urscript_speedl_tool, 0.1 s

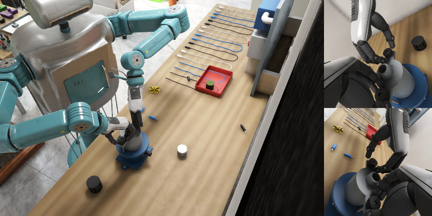R -173 747 547, 0 100 -1, 86 1 52, 31, tips 15 24 124, 22 70 125, 4 70 125. L -121 747 641, 0 100 1, -16 -1 99, 30, tips 15 -24 124, 22 -69 125, 4 -70 125. Camera 920, -2 73 68, 100 3 0

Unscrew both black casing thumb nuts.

speedl(in_tool([0.000, -0.001, 0.000, -0.01, -0.01, 1.59]), a=5) # right
rq_move(173) # right
set_thumb([0.000, 0.000, 0.000]) # right
set_index([0.000, 0.000, 0.000]) # right
set_middle([0.001, -0.013, -0.002]) # right
speedl(in_tool([0.003, 0.004, 0.000, -0.01, 0.02, 1.62]), a=5) # left
rq_move(175) # left
set_thumb([0.000, 0.000, 0.000]) # left
set_index([0.000, 0.000, 0.000]) # left
set_middle([0.000, 0.000, 0.000]) # left
